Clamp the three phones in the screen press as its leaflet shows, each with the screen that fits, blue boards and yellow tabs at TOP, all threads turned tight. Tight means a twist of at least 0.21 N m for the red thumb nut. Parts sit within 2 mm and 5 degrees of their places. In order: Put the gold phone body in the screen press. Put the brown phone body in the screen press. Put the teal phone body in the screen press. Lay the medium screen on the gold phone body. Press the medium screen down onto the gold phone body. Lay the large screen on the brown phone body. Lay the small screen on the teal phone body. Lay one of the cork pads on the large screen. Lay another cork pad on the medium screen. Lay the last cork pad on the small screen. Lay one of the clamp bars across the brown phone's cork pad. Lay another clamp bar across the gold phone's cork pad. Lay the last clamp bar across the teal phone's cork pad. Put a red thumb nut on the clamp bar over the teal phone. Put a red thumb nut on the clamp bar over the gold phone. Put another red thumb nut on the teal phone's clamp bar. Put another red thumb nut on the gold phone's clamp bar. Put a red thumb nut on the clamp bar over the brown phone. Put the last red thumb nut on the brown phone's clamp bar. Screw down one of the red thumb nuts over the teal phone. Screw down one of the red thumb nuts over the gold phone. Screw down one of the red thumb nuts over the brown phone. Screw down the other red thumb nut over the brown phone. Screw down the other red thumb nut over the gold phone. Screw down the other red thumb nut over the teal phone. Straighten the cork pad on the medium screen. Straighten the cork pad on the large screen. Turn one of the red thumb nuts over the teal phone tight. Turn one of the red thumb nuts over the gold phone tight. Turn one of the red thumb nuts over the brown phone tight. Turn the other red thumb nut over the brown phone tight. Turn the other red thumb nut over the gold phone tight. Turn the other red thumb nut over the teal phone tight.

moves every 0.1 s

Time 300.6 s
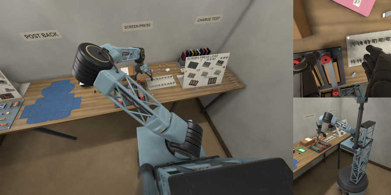C558 R494684419514599500599486504139t500418676i530580679m500580678r470580678e453561321

R501502500
R502503500
R509502502500501500500
R516500504
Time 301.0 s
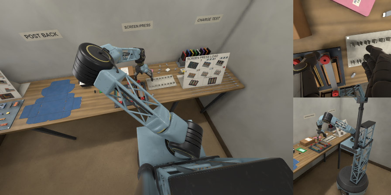C558 R496685419514599500599486504139t500418676i530580679m500580678r470580678e453561322

R520500504
R520500500
R522500493
R521500485e503493497
